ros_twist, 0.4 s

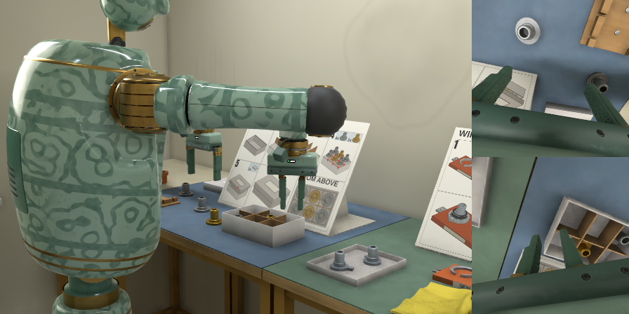R 441 -143 96, 0 0 -100, -80 59 0, 29. L 392 273 92, 0 -1 -100, -28 96 0, 110. Base. Camera -252 -1312 471, 42 89 -19, 90 -43 0

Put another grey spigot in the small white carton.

right_twist: {linear: {x: 0.000, y: 0.000, z: 0.000}, angular: {x: 0.00, y: 0.00, z: 0.00}}
right_gripper: {position: 0.029}
left_twist: {linear: {x: -0.073, y: -0.139, z: -0.050}, angular: {x: 0.03, y: -0.01, z: 0.11}}
left_gripper: {position: 0.046}
cmd_vel: {linear: {x: 0.000, y: 0.000}, angular: {z: 0.000}}
